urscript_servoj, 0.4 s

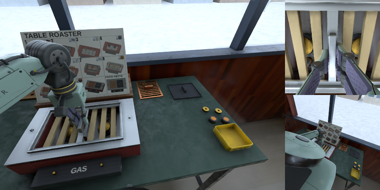R joints -90 108 68 121 -117 -98 -35, 563 157 104, 0 0 -100, 0 100 0, 12. Torso joints 539. Base. Camera 240 -14 477, 75 -13 -65, -17 -99 0
servoj([-1.5792, 1.8915, 1.1921, 2.1041, -2.0422, -1.7127, -0.6164])
rq_move(230)
set_torso([0.539])
set_base([0.000, 0.000, 0.0000])

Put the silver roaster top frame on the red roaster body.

servoj([-1.5831, 1.8941, 1.2027, 2.1104, -2.0386, -1.6994, -0.6134])
rq_move(254)
set_torso([0.540])
set_base([0.000, 0.000, -0.0001])
